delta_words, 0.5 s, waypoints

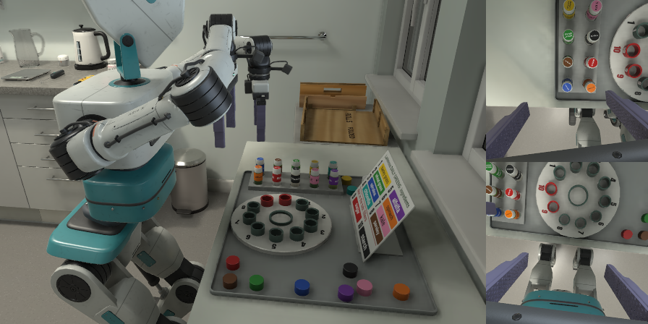R -50 375 941, 0 100 0, -16 0 -99, 128. L 46 456 1167, 0 100 1, 3 1 -100, 128. Base. Camera 642, -1 44 90, 100 1 0

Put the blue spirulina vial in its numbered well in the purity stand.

R right 37 down 45 near 64 cw 17 close 54 L right 1 down 64 near 1 tipnear 1 close 69 B500500500
